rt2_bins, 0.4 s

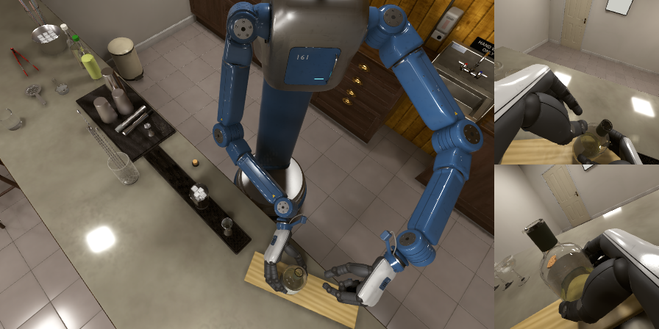R 875 -46 98, 75 49 -44, 56 -83 3, 81, tips 21 15 177, 29 116 178, 5 118 178, -18 118 173, -39 115 155. L 897 38 285, -18 -71 -68, -97 25 0, 2, tips 21 -49 176, 23 -84 178, 9 -62 106, -14 -57 94, -30 -55 85. Camera 1013 -256 1267, -48 2 -88, 0 100 3

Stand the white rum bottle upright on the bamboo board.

0 129 128 126 128 128 128 132 128 128 128 128 128 128 128 128 128 128 128 128 128 128 128 128 128 128 128 128 128 249 128 128 128 128 128 128 128 128 128 128 128 128 128 128 128
